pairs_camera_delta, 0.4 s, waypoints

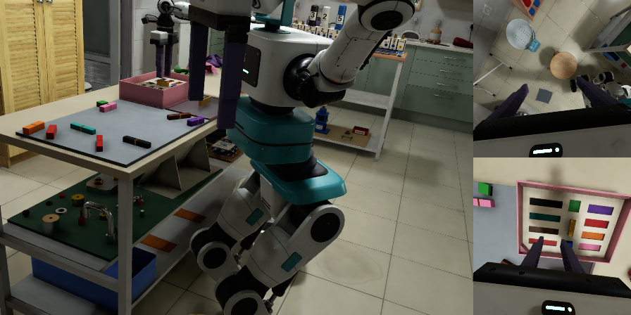R -291 -334 1726, -10 92 38, 43 -31 85, 44. L -41 -79 658, -10 92 38, -38 -39 84, 128. Base. Camera 508, 10 -92 -38

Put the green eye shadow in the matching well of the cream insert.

R: position x=-118 y=+30 z=-91 rotation rx=-0.6 ry=+4.6 rz=+2.1 | L: position x=+0 y=+0 z=+0
